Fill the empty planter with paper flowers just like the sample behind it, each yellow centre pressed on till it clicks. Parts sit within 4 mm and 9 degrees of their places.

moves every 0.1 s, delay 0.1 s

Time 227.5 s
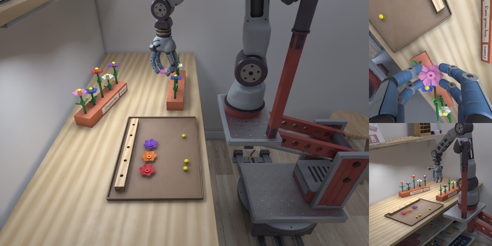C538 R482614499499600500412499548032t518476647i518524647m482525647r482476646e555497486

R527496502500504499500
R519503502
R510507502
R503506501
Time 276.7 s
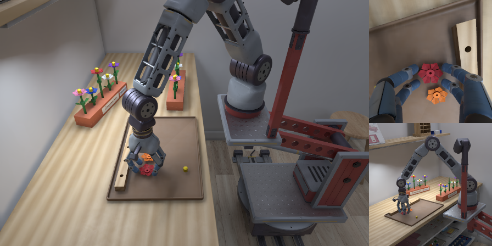C538 R471655395500600500402500520046t518469646i518531646m482531647r482469647e516521438

R500504500
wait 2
Rt500503500i500497500m500497500r500503500
Rt500506500i500495500m500495500r500505500
hold
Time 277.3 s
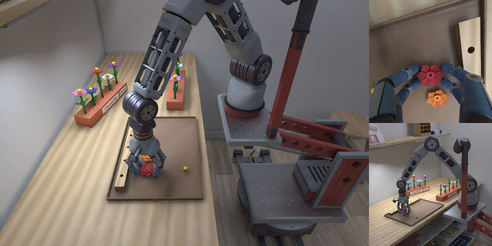C538 R471657395499600500402499520045t518469646i518530646m482530647r482470647e515522437

Rt500504500i500495500m500495500r500505500
Rt500504500i500495500m500495500r500505500
Rt501500500i500499500m500499500r500501500
Ri500499500m500499500r500501500
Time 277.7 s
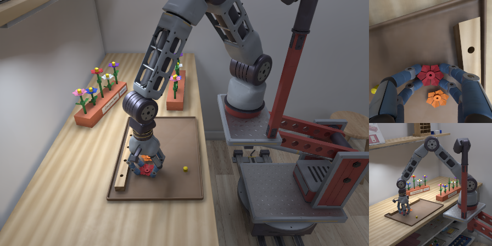C538 R471657395499600500402499520033t518475646i518525647m482525647r482475647e515522437

hold
hold
Rt499501500
R500498500
R500494500
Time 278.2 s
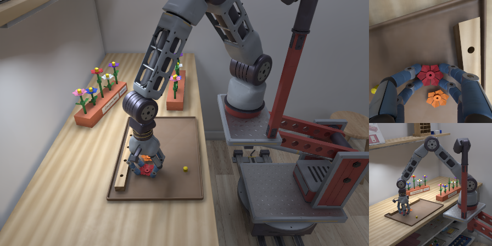C538 R471657395499600500402499520034t519475646i518525647m482525647r482475647e515522437

R500489501
R500485504
R501480511
R503477520500501500500
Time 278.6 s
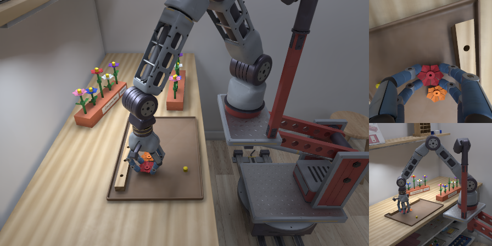C538 R471652396499600500402499520034t518475646i518525647m482525647r482475647e517520439

R505474529500502500500
R506472537500503500500
R507472542500504499500
R507474545500504499500
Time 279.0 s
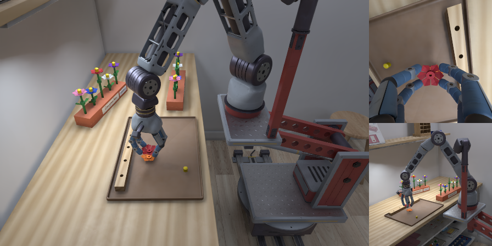C538 R473641408499600499403499523034t518475646i518525647m482525647r482475647e524511450

R507475546500504500500
R508476547501504500500
R508478548501504500500
R507480549501504500500
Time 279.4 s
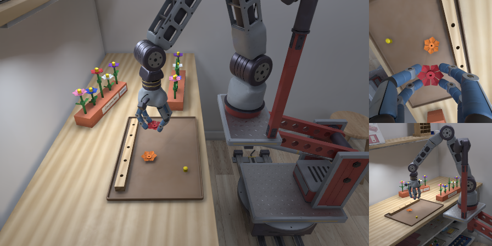C538 R476631428500600499404500529034t518475646i518525647m482525647r482475647e534503464

R507481549501504500500
R508482549501504499500
R508483550500504499500
R508484550500504500500
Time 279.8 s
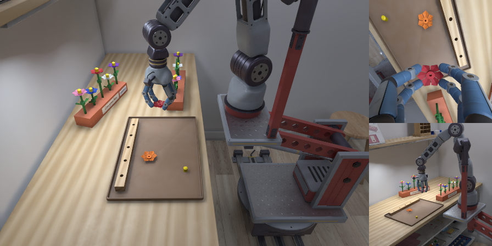C538 R479622449500600499406500534034t518475646i518525647m482525647r482475647e546499476

R508484550501504500500
R508485550501504500500
R507486551501504500500
R508487551501504500500
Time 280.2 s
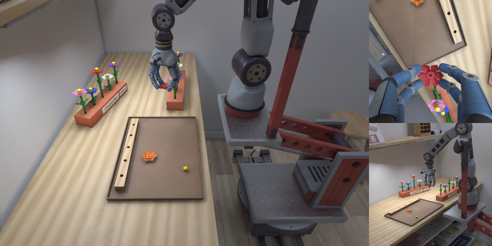C538 R483615471500600498408500540034t518475646i518525647m482525647r482475647e558497482

R508488551501504499500
R508488552501504499500
R507489552501504500500
R508489552501504500500
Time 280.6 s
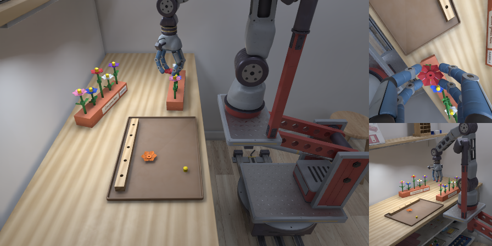C538 R487610493500600498411501546033t518475646i518525647m482525647r482475647e565496483

R508490552501504499500
R507491552501504500500
R507493549501503500500
R506495544502502500500
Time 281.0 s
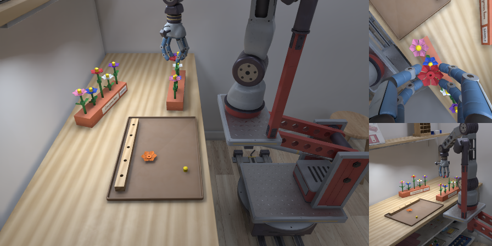C538 R490606515500600498414501551033t518475646i518525647m482525647r482475647e565496484

R505499537
R504502529501501499500
R502504520
R501506511t500501500i500499500m500498500r500502500
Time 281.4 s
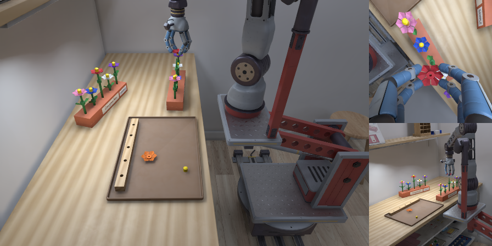C538 R493605531500600499415500553033t518475646i518525647m482525647r482475647e562497486

R501505504
R500503501
hold
Rr500501499
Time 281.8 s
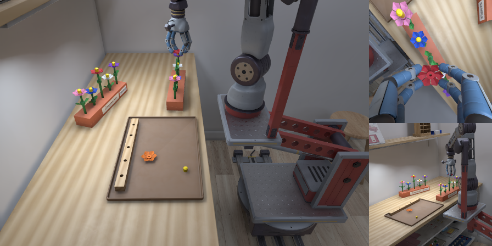C538 R493607534500600500415500553033t518476646i518525647m482524647r482476647e560497488

hold
hold
R499501498
R498502496m500499499
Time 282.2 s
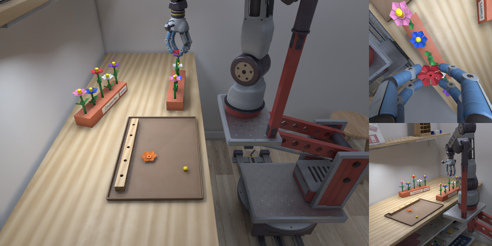C538 R493607534500600500415500553033t518476646i518524647m482524647r482476646e560497488

R497503495
R496503494
R496504494
R497504495
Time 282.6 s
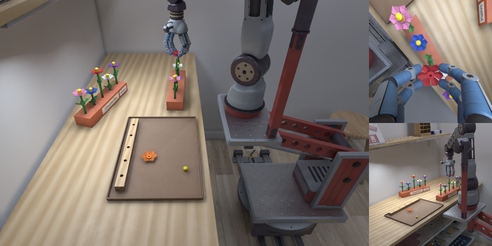C538 R492608532500600500415500553033t518476646i518524647m482524646r482476646e559497488

R498504497
R499503498
R500504499
R500505500
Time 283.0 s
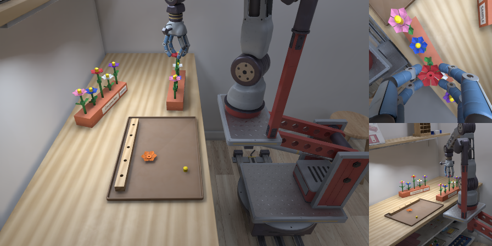C538 R491609530500600500415500553033t518476646i518524647m482524646r482476646e558497488

R500505500
R500505500
R500507500
R500508500
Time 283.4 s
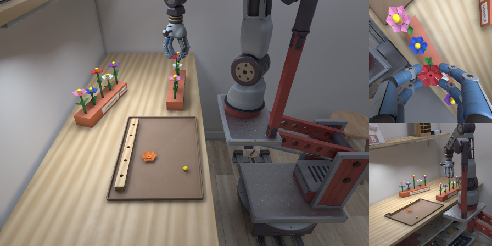C538 R491612530500600500415500553033t518476646i518524647m482524646r482476646e557497489

R500508500
R500506500
R500504500
hold
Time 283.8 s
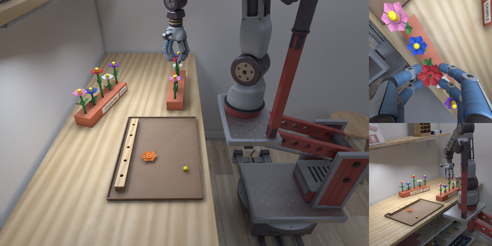C538 R491615530500600500415500553033t518476646i518524647m482524646r482476646e555497490

hold
hold
R500499500
R500498500t500498500i500502500m500502500r500498500
Rt500495500i500505500m500505500r500495500
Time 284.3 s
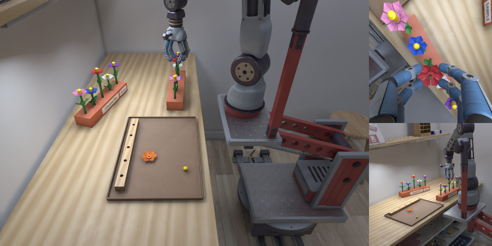C538 R491615530500600500415500553032t518476646i518524647m482524646r482476646e555497490

R500498500t500495500i500506500m500506500r500494500
R500495500i500504500
R500491500
R500488499
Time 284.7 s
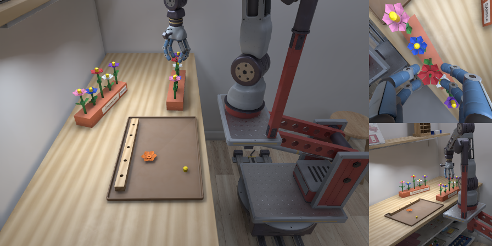C538 R491614530500600500415500553042t518471646i518529647m482529646r482471646e556497490

R501485495
R501486486
R502488475500499500500
R503493463501498500500
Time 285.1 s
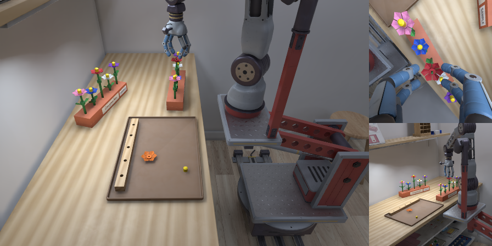C538 R491608528500600500415500553043t518471646i518530647m482530646r482470646e560497487

R505496454501498499500
R506501449501497499500
R505504447501497499500
R505507446501497499500
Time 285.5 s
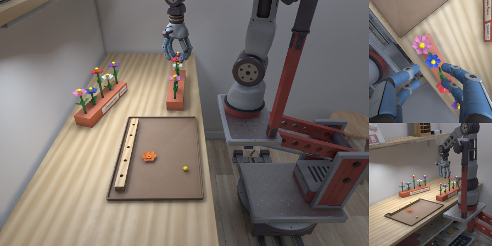C538 R493606509501600502413500550043t518471646i518530647m482530646r482470646e570496482

R505510446501497499500
R506512447502496499500
R505514447501496499500
R505515447501497499500
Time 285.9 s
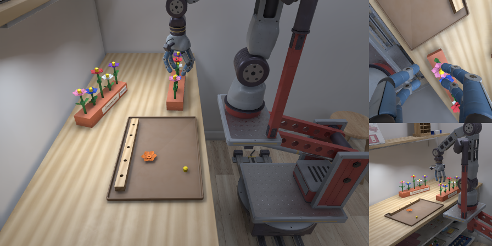C538 R496610486502600506411500546043t518471646i518530647m482530646r482470646e573497483

R505516447501497499500
R505517447501497499500
R505518448501497499500
R505519448501497499500
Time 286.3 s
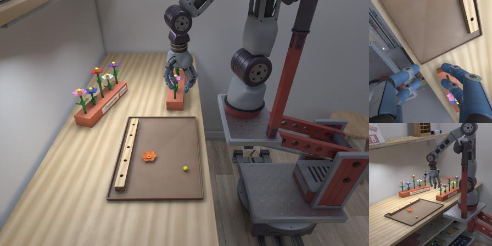C538 R498617464503600509409499541043t518471646i518530647m482530646r482470646e566496483

R505520448501496499500
R505521449501496499500
R505521449501497499500
R504522449501497499500
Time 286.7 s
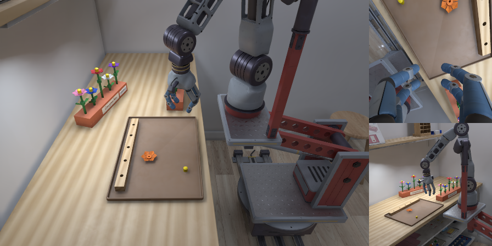C538 R500625442504599512407499536043t518471646i518530647m482530646r482470646e553498474

R504522449501497499500
R505523450501497499500
R505524452501497499500
R504523457
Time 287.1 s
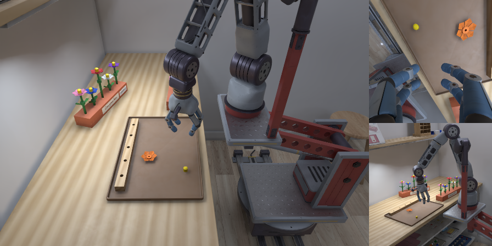C538 R502634420505599515405499532043t518471646i518530647m482530646r482470646e542502457

R504521464500498500500
R503519472
R502517480
R501513488
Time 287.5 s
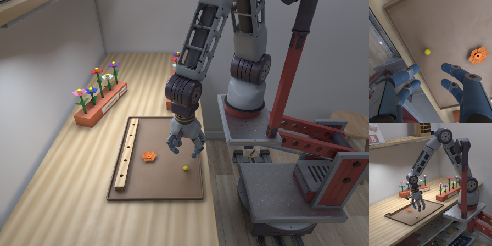C538 R504643404504598517404499529043t518471646i518530647m482530646r482470646e536509443

R500509495
hold
R500501500
hold
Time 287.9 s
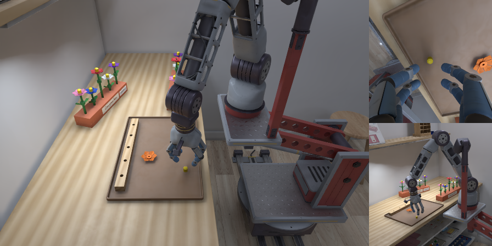C538 R504647401505599516404500529043t518471646i518530647m482530646r482470646e535512439

hold
hold
R500506501t500503500i500496500m500497500r500503500
R501513501501500499500t500505500i500495500m500493500r500506500
R501516501i500495500m500495500
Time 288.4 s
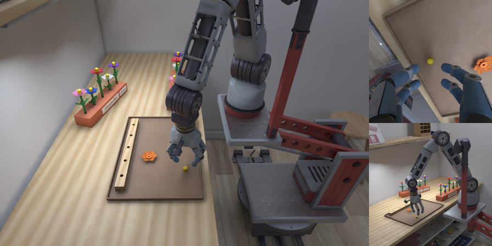C538 R504648401504599516404500529042t518471646i518529647m482530646r482470646e534512438

R500516500t500505500i500495500m500496500
R500513501t500505500i500495500m500496500r500504500
R500509501m500496500r500504500
R500504500t500503499i500494498m500495499r500505499
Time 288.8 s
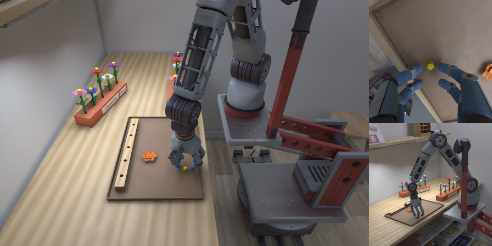C538 R505655402505598517404500529029t518478646i518523647m482524646r482476646e531515434

Rt500501500i500499500m500499500r500500501
Ri500499500r500501500
Rt500502499i500496499m500496499r500503499
Rt500501500i500499500m500499500r500501500
Rt500504500i500496500m500496500r500504500
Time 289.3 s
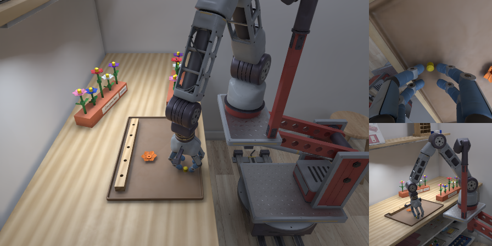C538 R505656402505598517404500529023t518480646i518519646m482520646r482479646e531516433

Ri500497501m500497501r500503501
Rt500503501r500504501
Rt500504500i500496500m500496500r500504500
Rt500504500i500495500m500495500r500505500
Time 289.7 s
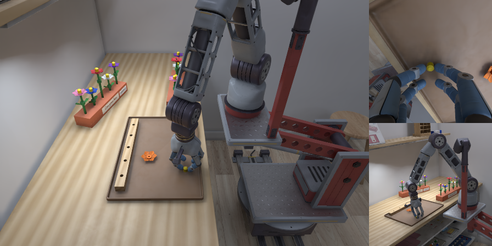C538 R505656402505598517404500529015t518484646i518515647m482517646r482483647e531516433

Rt500505500i500495500m500495500r500506500
Rt500499500i500500499m500496500r500505500
Ri500500499m500495500r500505500
Rm500495500r500506500
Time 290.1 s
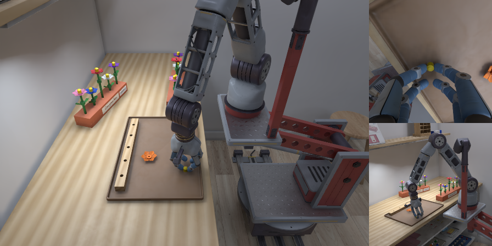C538 R505656402505598517404500529012t518486647i518514647m482512646r482489647e531516434

Rm500495500
Rm500495500r500505500
Rt500504499i500495499m500496498r500504498
Rt500505498i500494498m500495497r500505497
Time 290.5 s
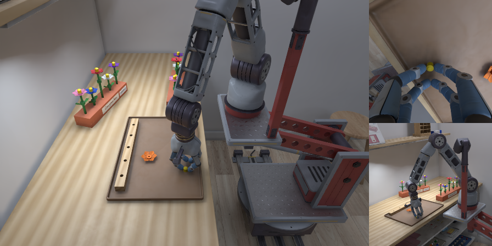C538 R505656402505598517404500529014t518485647i518514647m482507647r482493647e531516433

Rr500505497
Rm500496498
R500499500t500504499i500494498
R500496500
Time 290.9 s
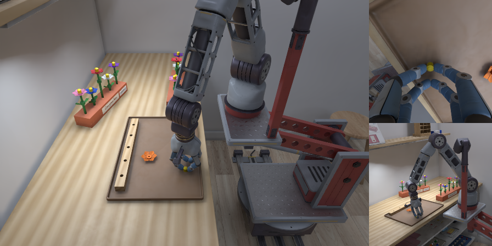C538 R505656402505598517404500529011t518486646i518513646m482507646r482494646e531516433

R500492500
R500487503
R499483508
R498480518
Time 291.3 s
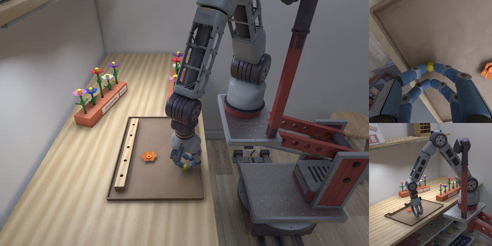C538 R505653402505598517404500529011t518486646i518513646m482507646r482494646e532514436

R497478527500499500500
R497477537500498500500
R496476545500498500500
R495476549500497500500
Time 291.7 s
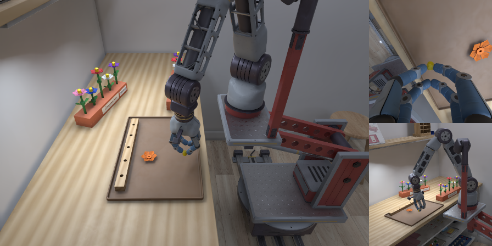C538 R504643413505598517404500528011t518486646i518513646m482507646r482494646e537507447

R495478549501497500500
R496479549501497500500
R496479550501497500500
R495480551501496500500
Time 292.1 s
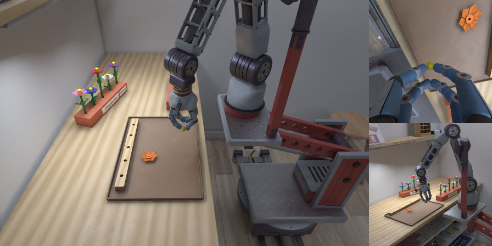C538 R502634434504599517403500524011t518486646i518513646m482507646r482494646e545500464

R495481551500496500500
R495481551500497500500
R495481551501497500500
R495481551501497500500
